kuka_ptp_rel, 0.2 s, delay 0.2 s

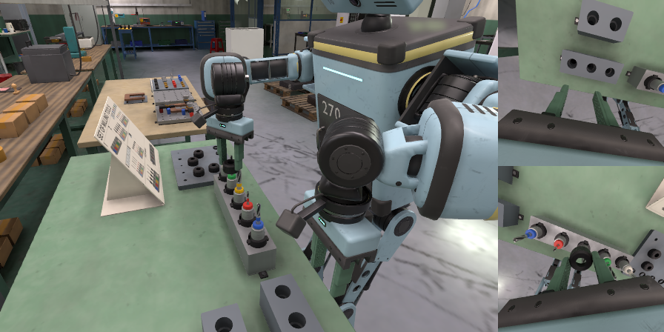R joints 98 9 -80 91 -94 100 -133, 426 22 1065, 0 0 -100, 57 -82 0, 40. L joints 131 76 -119 116 -84 87 -142, 378 401 1058, 0 0 -100, -1 -100 0, 46. Torso joints 500. Base. Camera 592 655 1413, -28 -83 -48, -95 32 1

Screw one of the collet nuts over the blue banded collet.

R: PTP_REL {A1 0.74, A2 -7.61, A3 -0.81, A4 -7.36, A5 -0.39, A6 -0.95, A7 -5.90}
R: GRIP(30.5)
